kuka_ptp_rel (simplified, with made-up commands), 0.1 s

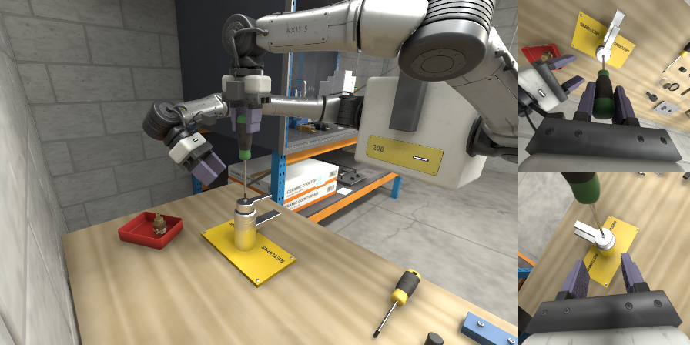R joints 96 31 -100 61 -39 98 76, 587 -184 208, -50 50 -71, 71 71 0, 52. L joints 118 -8 -104 62 122 -89 90, 528 -129 328, 2 1 -100, -41 91 0, 28. Torso joints 324. Base. Camera 804 343 426, -52 -78 -36, -84 55 2

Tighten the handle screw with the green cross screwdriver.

L: PTP_REL {A1 0.41, A2 0.11, A3 -0.60, A4 0.32, A5 0.48, A6 0.63, A7 8.33}
L: GRIP(0.1)
